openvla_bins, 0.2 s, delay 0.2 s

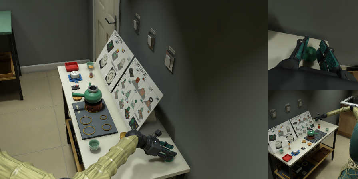R 179 316 1408, 79 37 49, 22 58 -79, 36. Base. Camera 1099, 7 -82 -57

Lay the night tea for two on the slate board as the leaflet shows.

128 128 128 128 128 128 20 128 128 128
